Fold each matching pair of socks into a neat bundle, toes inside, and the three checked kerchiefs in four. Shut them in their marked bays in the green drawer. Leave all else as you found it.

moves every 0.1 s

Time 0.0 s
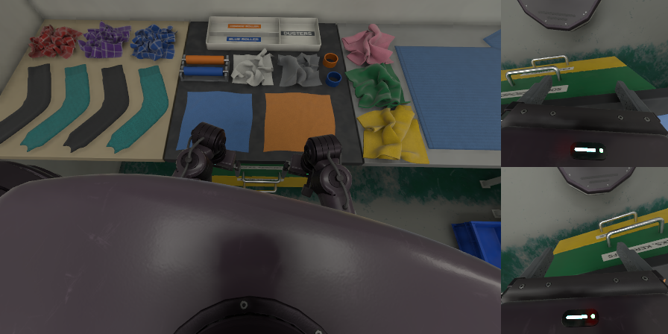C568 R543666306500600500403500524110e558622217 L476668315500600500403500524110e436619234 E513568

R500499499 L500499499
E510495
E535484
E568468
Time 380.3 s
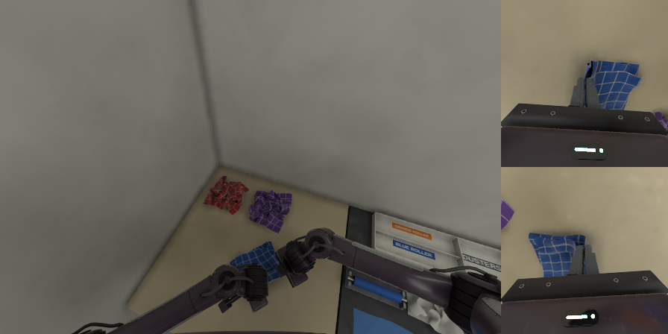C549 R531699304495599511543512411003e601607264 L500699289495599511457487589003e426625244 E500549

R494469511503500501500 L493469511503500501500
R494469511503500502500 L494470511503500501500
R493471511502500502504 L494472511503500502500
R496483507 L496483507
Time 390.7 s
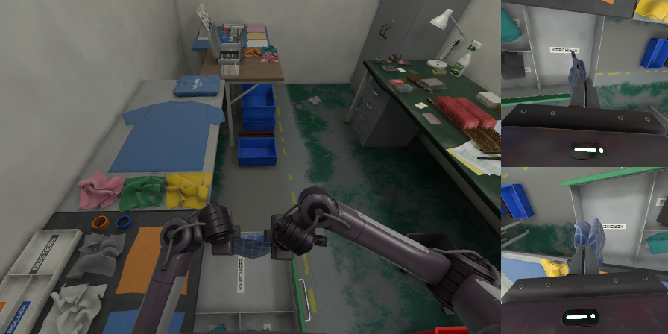C549 R518658316488593534496534406003e597605272 L484658316504597525500475597003e449627229 E500549

hold
hold
hold
R499501498 L499501498
R499507499e499507501 L499507499e500507501
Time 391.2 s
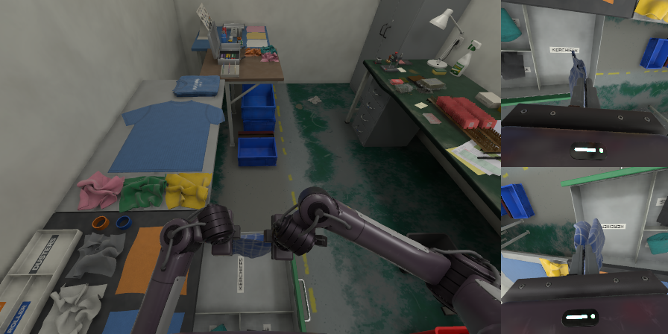C549 R518659316488593534496534406003e596605272 L484658316504597525500475597003e448627229 E500549

R499514499e499515501 L499514499e502516501
R500520499e500520500 L500520499e501521502
R500524499e502521498 L500525499e495521503
R500524499e501521497 L499525499e495521503
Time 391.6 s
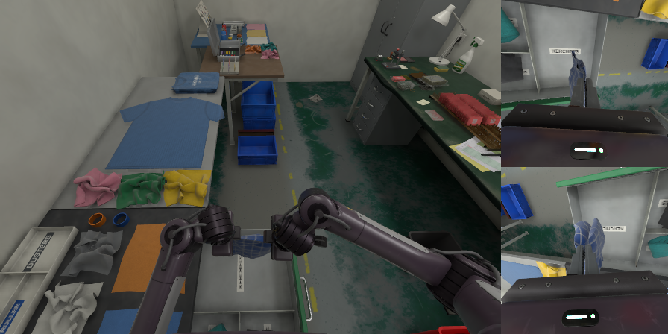C549 R518660316488593534496534406003e597605271 L484659316503597525500475597003e447628229 E500549

R499521499e500521499 L499521499e499520502
R499519499e500520501 L499519499e501520501
R500518499e500520501 L500518499e502520501
R500519499e500520500 L500520499e501520501
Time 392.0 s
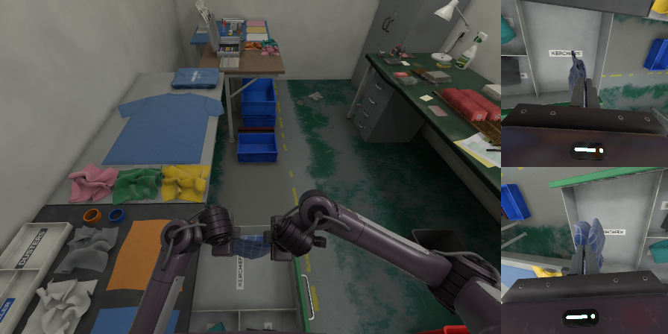C549 R518660316488593534496534406003e597605271 L484660316504597525500475597003e447628229 E500549

R500519499e500520501 L500519499e501520501
R500520499e500520501 L499519499e501521501
R500520499e500521501 L499520499e501521501
R499519499e499521501 L499519499e503521501
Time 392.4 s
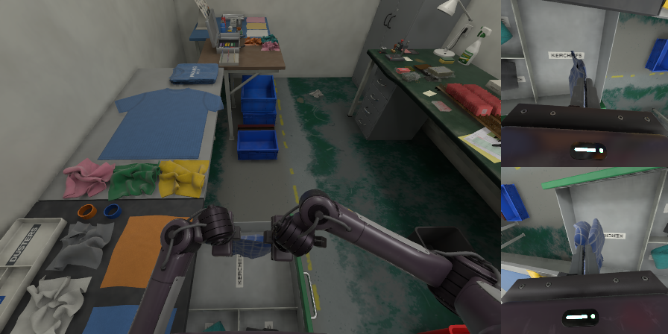C549 R518660316488593534496534406003e597605271 L484660316504597525500475597003e447628229 E500549

R499514499e497520504 L499514499e508520500
R499506499e498513504 L500507499e508513500
R500501499
hold
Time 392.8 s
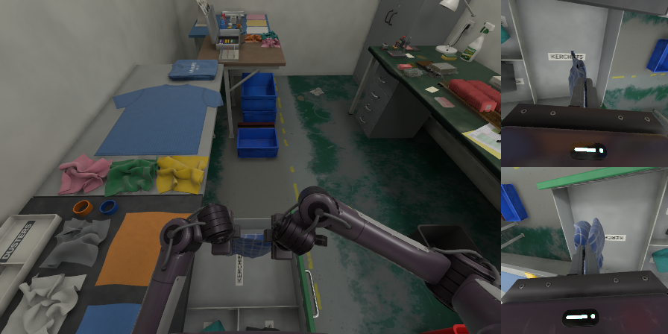C549 R518658316488593534496534406003e596605272 L484658316504597525500475597003e449627229 E500549

hold
hold
L499500499
hold
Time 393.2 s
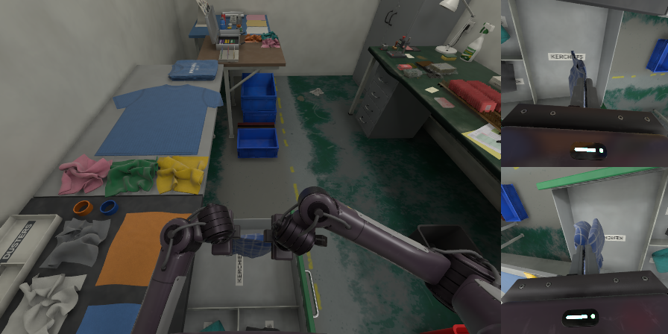C549 R518658316488593534496534406003e596605272 L484658316504597525500475597003e449627229 E500549

hold
R500500500 L500501500
R499503510e502496505 L499504509501500499500
R499507520501499500500e502494506 L498508519502499499500
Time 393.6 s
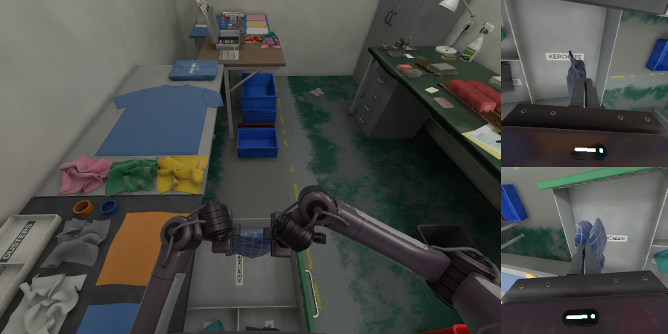C549 R518659320488593535496534406003e596604273 L484659319504596526499474596003e448628231 E500549

R499509525e502495505 L498510523503499499500
R499510524501499500500 L499510523503499498500
R498509523 L499509522503499498500
R499508523502499501500 L499509522503499498500
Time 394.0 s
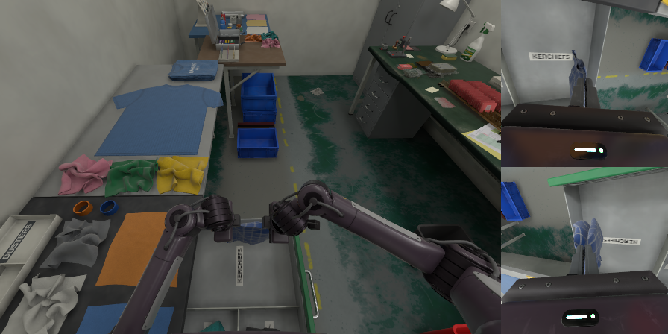C549 R518664330488593535497535406003e596603275 L484664329506595530497470595003e440628240 E500549

R499508523502499501500 L498509523503499498500
R499509524 L498509523503499499500
R499509524501499500500 L499509523503500499500
R499508522 L499509521503500498500
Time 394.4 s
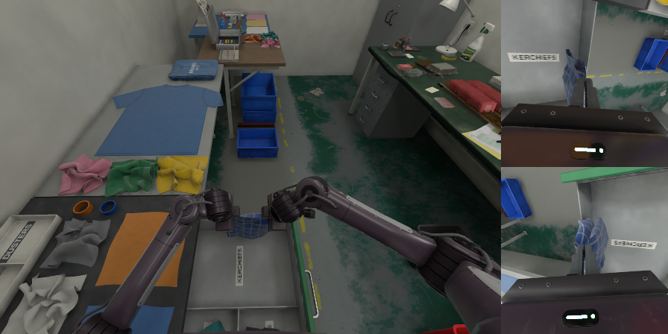C549 R518669341487592536499536407003e594602277 L484669340507594534496466594003e431625250 E500549

R500504513 L499505512
R500500503501500500500
R500499498
hold
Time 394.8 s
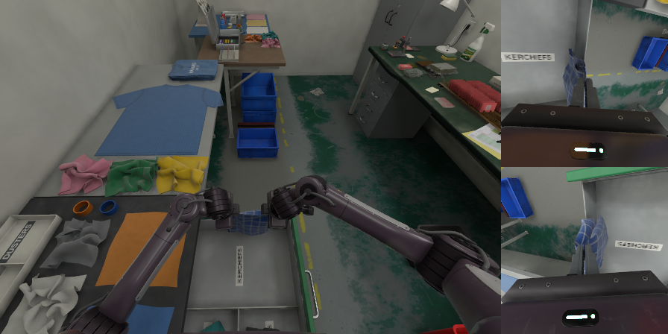C549 R518669343487592537499537407003e593602278 L483669342508593535495465594003e429624253 E500549

hold
hold
L499499500
L499499500
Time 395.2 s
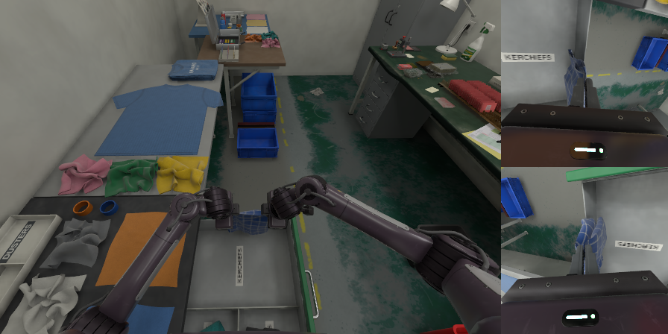C549 R518669343487592537499537407003e593602278 L483669342508593535495465594003e429624253 E500549

hold
hold
hold
hold
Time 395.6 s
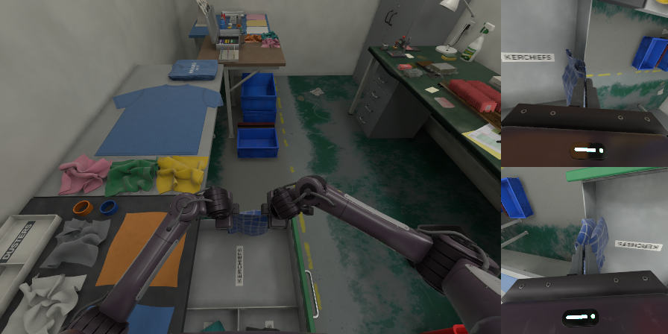C549 R518669343487592537499537407003e593602278 L483669342508593535495465594003e429624253 E500549

hold
hold
hold
hold
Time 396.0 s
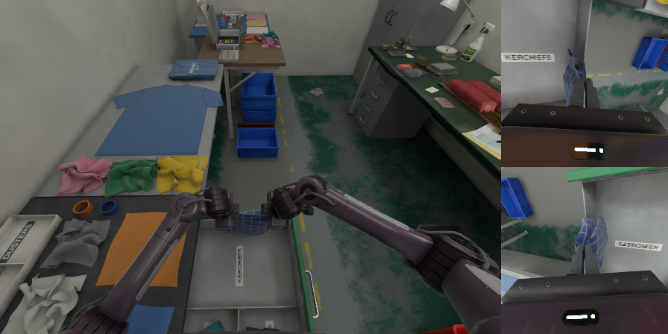C549 R518669343487592537499537407003e593602278 L483669342508593535495465594003e429624253 E500549

hold
hold
hold
hold
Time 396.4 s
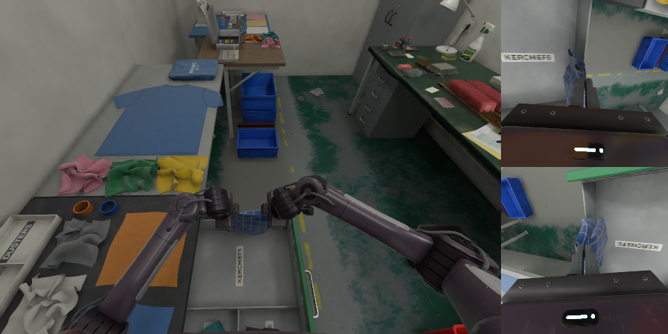C549 R518669343487592537499537407003e593602278 L483669342508593535495465594003e429624253 E500549

hold
hold
hold
hold
hold
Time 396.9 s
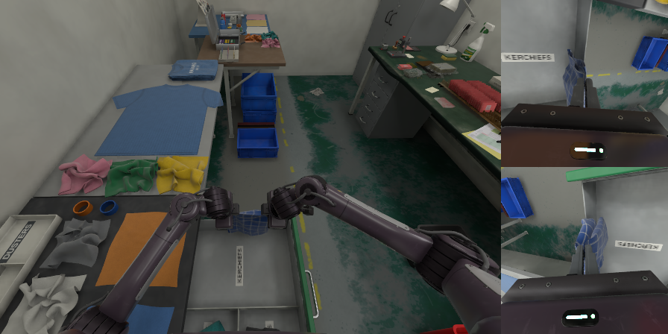C549 R518669343487592537499537407003e593602278 L483669342508593535495465594003e429624253 E500549

hold
hold
R500508497496500497500 L499508497496499502500
R500516494492500493500 L499517494492499505500
R500519494490500491500 L500520494490500506500
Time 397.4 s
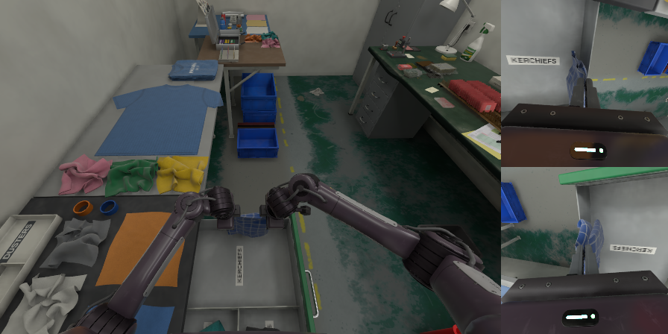C549 R517674342493595530501530405003e589603281 L483674341503596528496473596003e432625254 E500549

R500519493490500492500 L500518494491500505500
R500516491493500495500 L500516491494500503500
R501514488496500497500 L500513488497500501500
R501513486498500499500 L501513486
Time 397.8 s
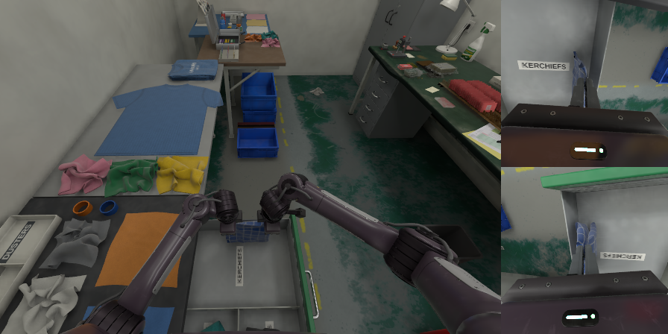C549 R518682338499598520503520402003e582605283 L483681337500598519497481598003e436625255 E500549

R501513487498500500500 L501513487499500500500
R501513488498499499500 L500513488498500500500
R500513488498499499500 L500514488
R500512487498500500500 L500513486499500500500
